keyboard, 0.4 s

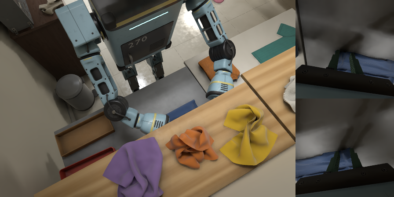R 94 1031 174, -4 100 7, -89 0 -46, 30. L 263 1031 263, -4 100 8, -89 1 -47, 30. Base. Camera 1045, -5 93 37, 100 6 0

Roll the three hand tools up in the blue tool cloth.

R> d2 r1 x4 L> a1 x4
